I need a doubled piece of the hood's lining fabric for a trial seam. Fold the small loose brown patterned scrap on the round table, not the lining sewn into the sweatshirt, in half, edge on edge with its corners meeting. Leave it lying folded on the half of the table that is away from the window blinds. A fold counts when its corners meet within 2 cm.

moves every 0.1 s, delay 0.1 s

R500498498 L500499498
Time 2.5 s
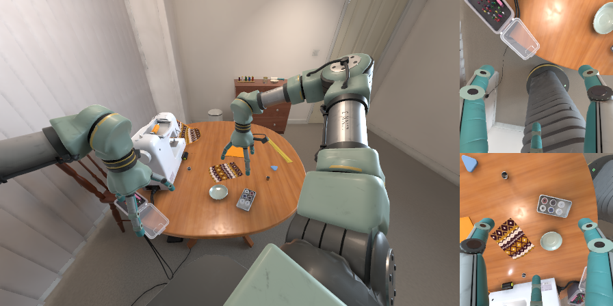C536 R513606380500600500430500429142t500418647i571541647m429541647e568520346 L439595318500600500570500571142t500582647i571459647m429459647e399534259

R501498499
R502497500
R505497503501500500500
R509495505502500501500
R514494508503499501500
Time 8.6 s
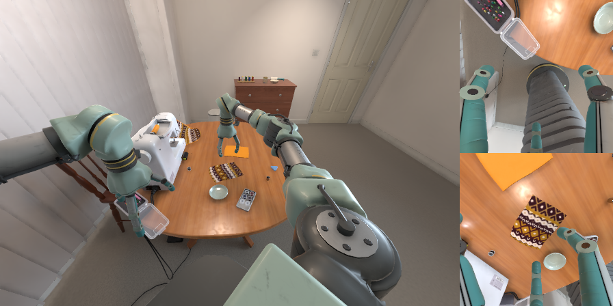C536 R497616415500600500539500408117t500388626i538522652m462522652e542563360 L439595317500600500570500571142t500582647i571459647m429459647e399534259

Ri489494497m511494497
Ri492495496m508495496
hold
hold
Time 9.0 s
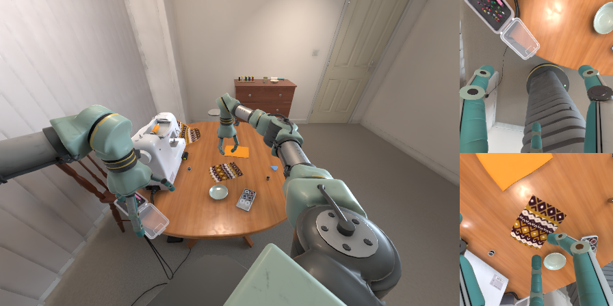C536 R497616415500600500539500408095t500388626i524514648m476514648e542563360 L439595317500600500570500571142t500582647i571459647m429459647e399534259

hold
hold
R498510498e493511499
R496524498501500500500
R494539497
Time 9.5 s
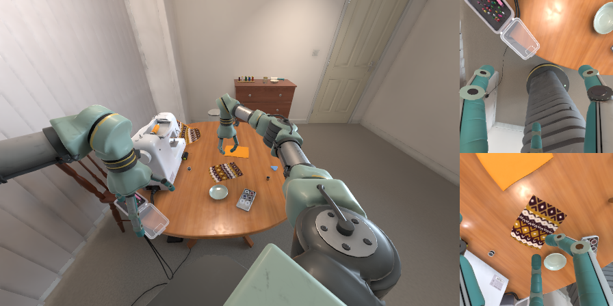C536 R496618415500600500539500408092t500388626i522513647m478513647e542563360 L439595317500600500570500571142t500582647i571459647m429459647e399534259

R493546498501501501500
R493550497501501501500
R495551498
R497547498502500501500
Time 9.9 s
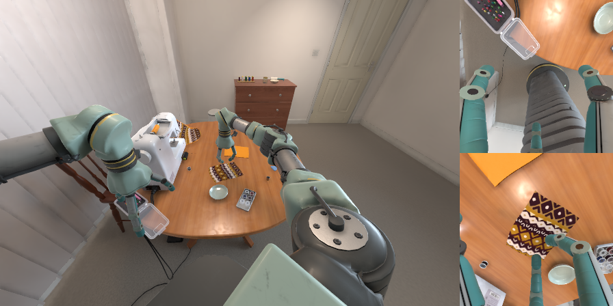C536 R494634414500600501538501407092t500388626i522513647m478513647e540572359 L439595317500600500570500571142t500582647i571459647m429459647e399534259

R498541498
R499530498
R500520498501501500500
R499510498
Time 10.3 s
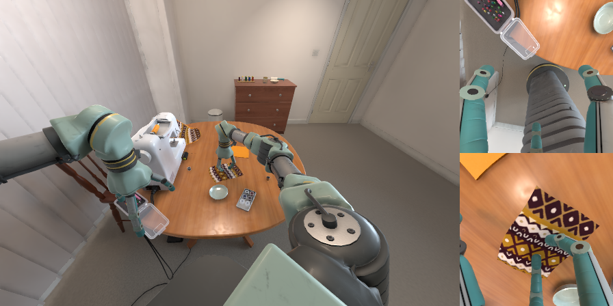C536 R493648414499600502538502408092t500388626i522513647m478513647e538580358 L439595317500600500570500571142t500582647i571459647m429459647e399534259

hold
R500499498
hold
hold
R501500498
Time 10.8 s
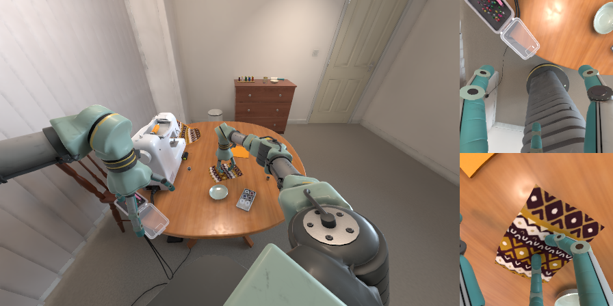C536 R493650414499600502537502407092t500388626i522512646m478512646e537581358 L439595317500600500570500571142t500582647i571459647m429459647e399534259

hold
R500501498
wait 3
Ri490495500m510494500
Ri487493497m513492497
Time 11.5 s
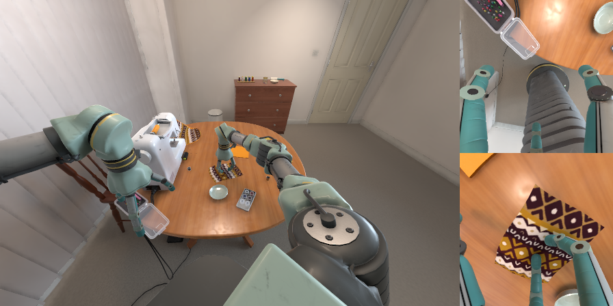C536 R493650415499600502537502407091t500388626i521512646m479512646e537582358 L439595318500600500570500571142t500582647i571459647m429459647e399534259

Ri486492496m514492496
R501500499i486492494m515492494
Ri487493494m512493494
hold
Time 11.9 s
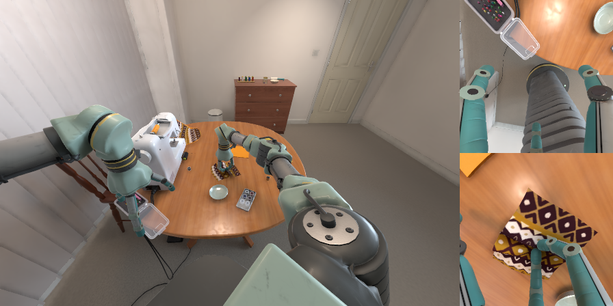C536 R493650414499600502537502407070t500388626i508504643m492504643e537582357 L439595318500600500570500571142t500582647i571459647m429459647e399534259

hold
hold
R500498498
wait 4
R503492494
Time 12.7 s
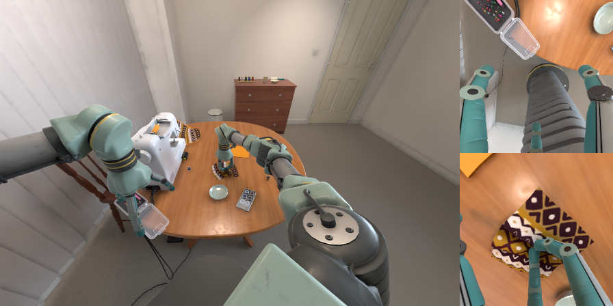C536 R493650414499600502537502407068t500388626i507500643m492500643e537582357 L439595317500600500570500571142t500582647i571459647m429459647e399534259

R504486490
R503475486
R498466484
R494459484
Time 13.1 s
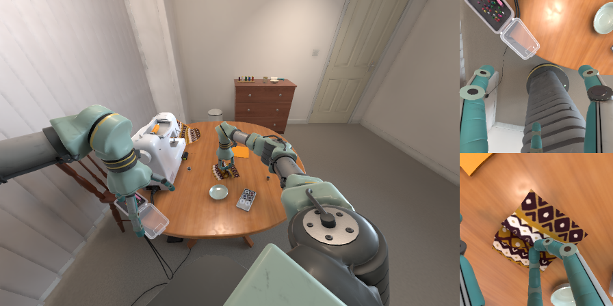C537 R494647412499600502537502407068t500388626i507500643m492500643e541580357 L439595317500600500570500571142t500582647i571459647m429459647e399534259

R492457484499500500500
R497461484
R506467485
R517485494
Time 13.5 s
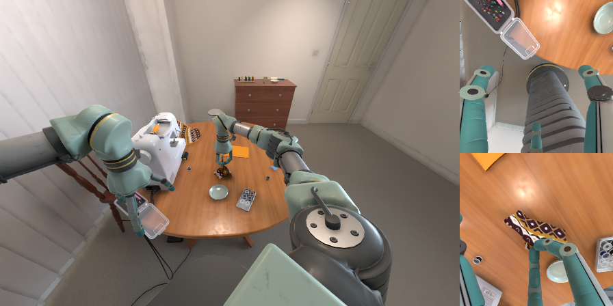C536 R492632407499600502537502407068t500388626i506500643m492500643e545574359 L439595317500600500570500571142t500582647i571459647m429459647e399534259

R526504503499500499500
R531518510
R534523513
R534524512499500500500
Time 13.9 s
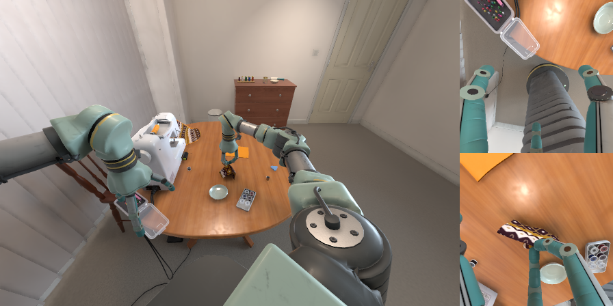C536 R501634408500600501537501407068t500388626i506500643m492500643e551573358 L439595318500600500570500571142t500582647i571459647m429459647e399534259

R534524512
R534524512
R533524512
R528520510
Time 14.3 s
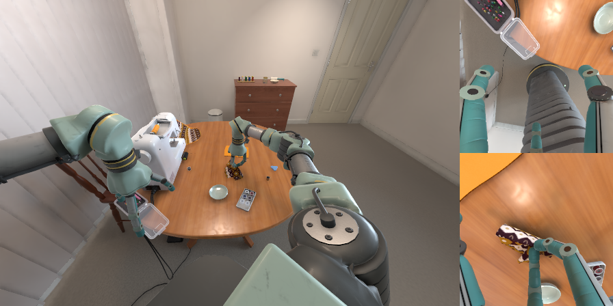C536 R512642413500600500537500407068t500388626i506500643m492500643e555576356 L439595317500600500570500571142t500582647i571459647m429459647e399534259

R522514508
R514507504
hold
R502499499
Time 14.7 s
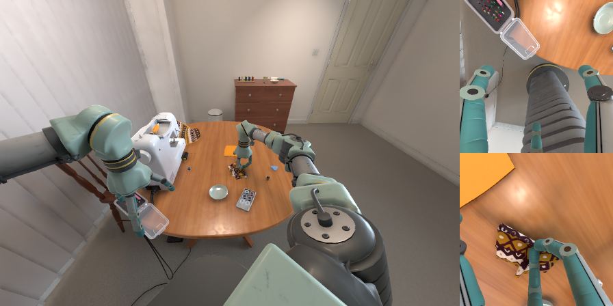C537 R519648415500600500537500407068t500388626i506500643m493500643e556578355 L439595317500600500570500571142t500582647i571459647m429459647e399534259

hold
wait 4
Ri512510504m489511504
Ri510509502m491510502
Ri510509502m490509502
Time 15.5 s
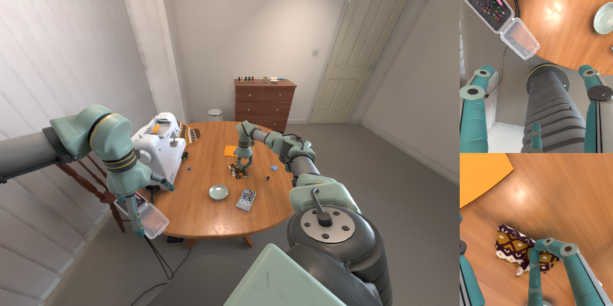C536 R519648415500600500537500407072t500388626i509504644m490504644e557578355 L439595317500600500570500571142t500582647i571459647m429459647e399534259

Ri512507501m488508501
Ri513508502m487507502
hold
hold
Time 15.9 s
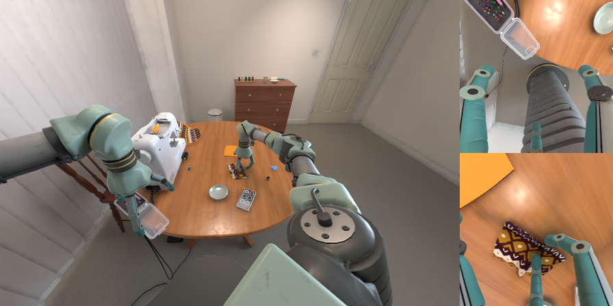C536 R519648415500600500537500407095t500388626i523513646m476514646e557578355 L439595317500600500570500571142t500582647i571459647m429459647e399534259

hold
Rm499501500
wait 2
R500486498t500524516i529517500m471517500e497499502
R499473498t500536520i536521500m464521500
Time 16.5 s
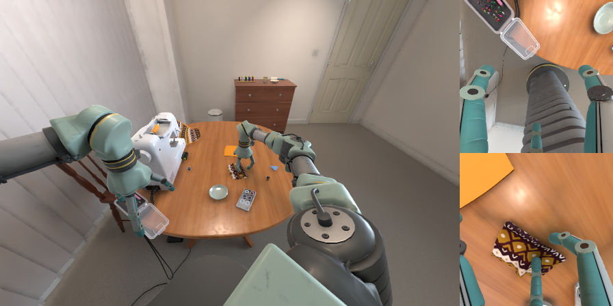C536 R519648415500600500537500407101t500388626i528516647m472516647e557578355 L439595317500600500570500571142t500582647i571459647m429459647e399534259

R497456497500500500500t500527517i540523499m461523499
R494446495m476514498
R490444492t500500502
R488448491t500498500
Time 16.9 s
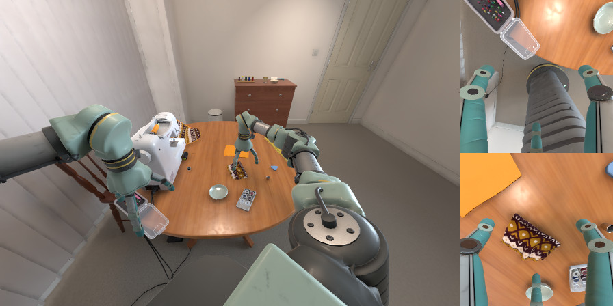C536 R518634415500600500537500407142t500418646i570540647m431540647e558573356 L439595317500600500570500571142t500582647i571459647m429459647e399534259

R488459491t500500501
R489469493
R492481494t500501500
hold
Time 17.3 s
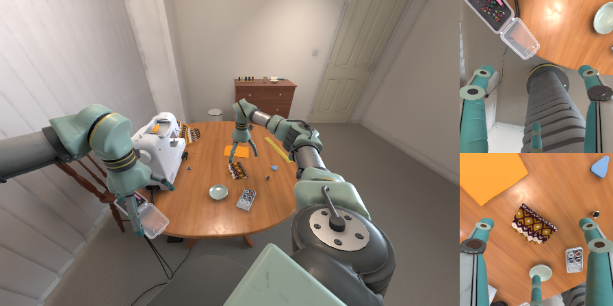C536 R515621413500600500537500407142t500417647i571541646m429541647e559567357 L439595317500600500570500571142t500582647i571459647m429459647e399534259

hold
hold
Rt500491495i498499499m502499499
Rt500478487i491494503m509495503
Rt500474483i479488506m520488506
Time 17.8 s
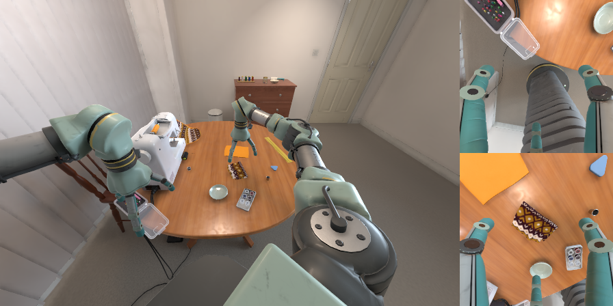C536 R513619412500600500537500407142t500417646i571541647m429541647e558566357 L439595317500600500570500571142t500582647i571459647m429459647e399534259

Ri479488505m521488505
Ri479488504m517490503
Rt500497497i479488501m511494500
Ri479488499m508495499
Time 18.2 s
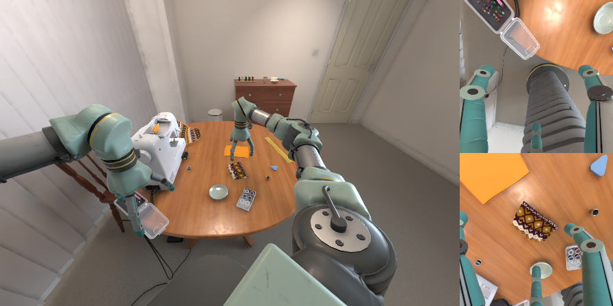C536 R513619412500600500537500407133t500391629i550529652m450529652e558566357 L439595317500600500570500571142t500582647i571459647m429459647e399534259

Ri479488497m507496498
Ri483490496m507496498
Ri487492496m507496498
Ri492495497m507496498
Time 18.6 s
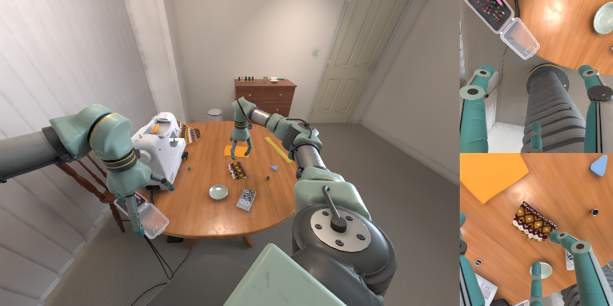C536 R513619412500600500537500407109t500390628i526515650m459524650e558566357 L439595317500600500570500571142t500582647i571459647m429459647e399534259

Rm506496497
Ri498499499
hold
R500504497500497500500
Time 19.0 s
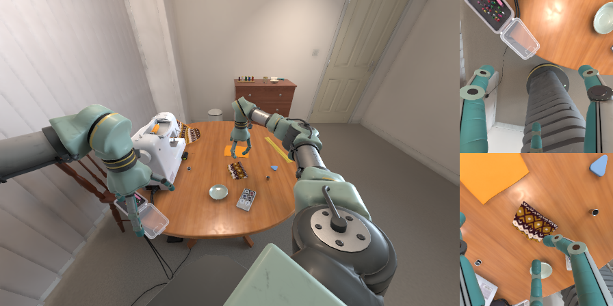C536 R513619412500600500537500407097t500390628i519511647m467519647e558566357 L439595317500600500570500571142t500582647i571459647m429459647e399534259

R500515493500492500500
R499528489501486500500
R499538486501482500500
R498543486501479500500
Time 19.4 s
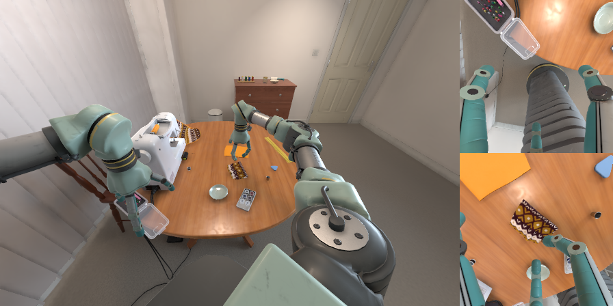C536 R513624411500600500544500410096t500390628i518510647m467519647e559568357 L439595317500600500570500571142t500582647i571459647m429459647e399534259

R499546486501478500500
R499544488501478500500
R499541490501480501500
R499533493501484501500
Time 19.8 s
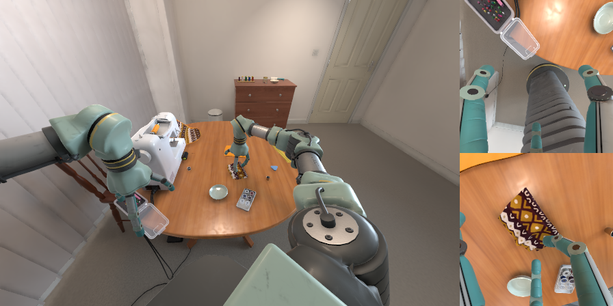C536 R513639407500600501565501424096t500390628i518510647m467519647e561574355 L439595317500600500570500571142t500582647i571459647m429459647e399534259

R499524495501488501500
R500513497501493500500
R500505498
hold
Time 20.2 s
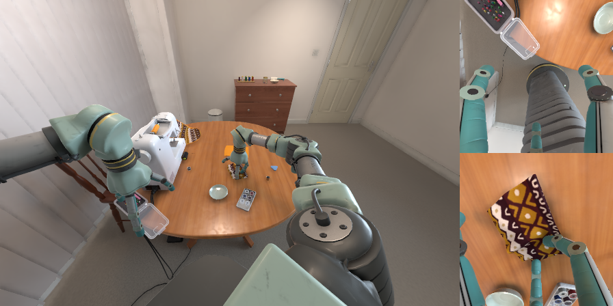C536 R512649406499600502576502435096t500390628i518510647m467518647e561578354 L439595317500600500570500571142t500582647i571459647m429459647e399534259

hold
hold
Ri511507500
hold
Ri512507500
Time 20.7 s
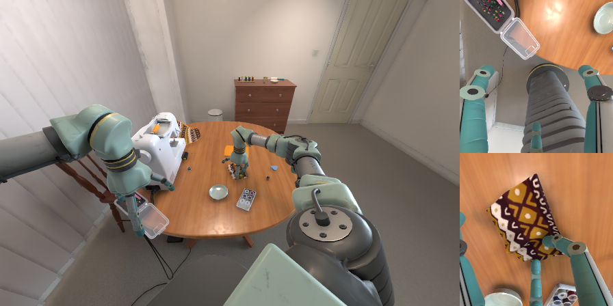C536 R512649406499600502577502436096t500390628i519511646m467518646e561578354 L439595318500600500570500571142t500582647i571459647m429459647e399534259

Ri509505501m500502501
hold
Rm500503502
Rm500501501
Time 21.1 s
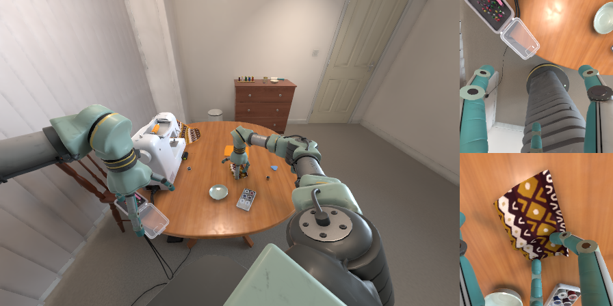C536 R512649406499600502577502436104t500390628i529517646m468519646e561578354 L439595318500600500570500571142t500582647i571459647m429459647e399534259

hold
Rm498500500
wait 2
R501495498m499500500
R501488498i503501500
R500476499499500500500
R500467499498500499500
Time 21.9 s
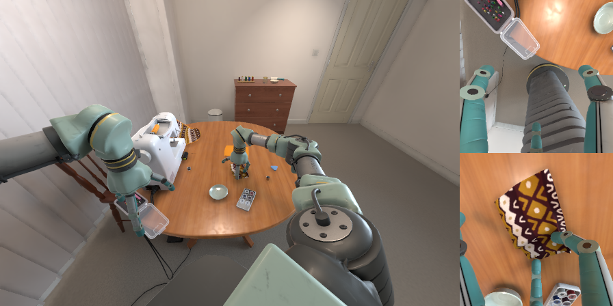C536 R512648405499600502577502436106t500390628i531518647m467519646e562577354 L439595318500600500570500571142t500582647i571459647m429459647e399534259

R500471499
hold
hold
hold
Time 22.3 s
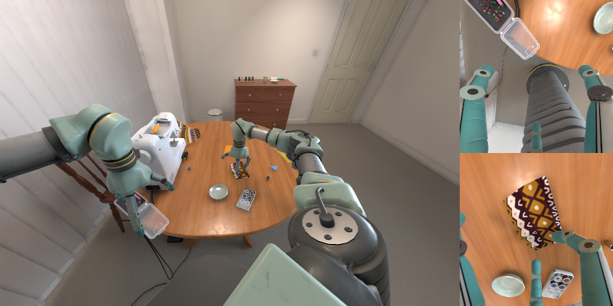C536 R512640405500600500577500436107t500390628i533519647m467519646e562574355 L439595317500600500570500571142t500582647i571459647m429459647e399534259

hold
hold
R500490501t500524515i526516500m474516500
R501480504t500532518i534520500m466520500
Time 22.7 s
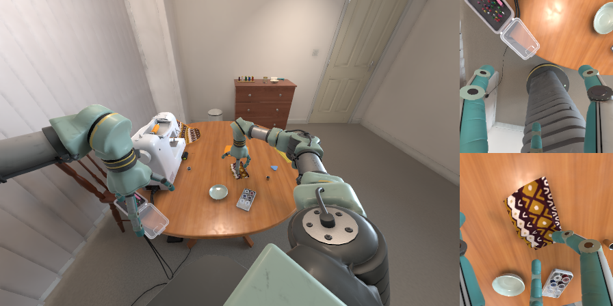C536 R512640405500600500577500436108t500391628i533519647m467519646e562573355 L439595317500600500570500571142t500582647i571459647m429459647e399534259

R502468508t500524515i534520499m466520499
R503461511t500510506i520512498m480512498
R503460511i509505499m491505499
R503462510
